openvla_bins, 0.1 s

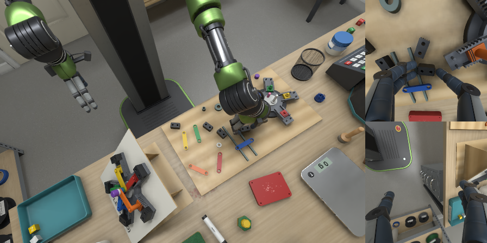R -319 -91 661, 22 63 75, 45 61 -65, 126, tips 0 -75 146, 12 74 147, -12 74 147. L 222 21 705, 6 42 90, 98 -19 3, 38, tips 0 28 145, 12 -27 147, -12 -27 146. Base. Camera 697, -8 -42 -90

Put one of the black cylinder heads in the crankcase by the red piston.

128 128 128 128 128 128 255 128 128 128 128 128 128 128 128 128 128 128 128 128 128 128 63 128 126 128 128 130 128 128 129 128 128 128 128
